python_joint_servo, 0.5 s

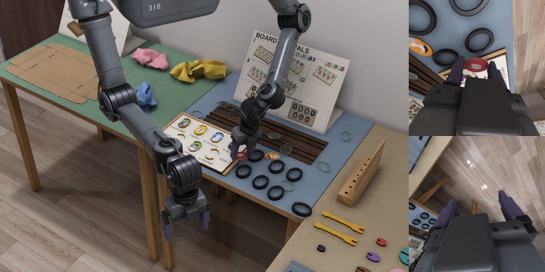R joints 19 -2 -7 78 1 -97 7, 537 -183 247, 0 0 -100, 0 -100 0, 94. L joints -8 41 -52 96 -39 -47 90, 147 200 59, -10 -11 -99, -4 -99 11, 54. Torso joints 771. Base. Camera 1437 -554 1361, -70 33 -63, 43 90 0
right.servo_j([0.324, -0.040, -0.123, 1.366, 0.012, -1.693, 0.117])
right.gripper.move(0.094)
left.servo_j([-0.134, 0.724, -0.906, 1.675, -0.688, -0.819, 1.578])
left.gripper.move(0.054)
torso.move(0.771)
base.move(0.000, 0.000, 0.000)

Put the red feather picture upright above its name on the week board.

right.servo_j([0.324, -0.040, -0.123, 1.363, 0.012, -1.689, 0.117])
left.servo_j([-0.198, 0.584, -0.953, 1.614, -0.480, -0.971, 1.754])
left.gripper.move(0.048)
torso.move(0.772)
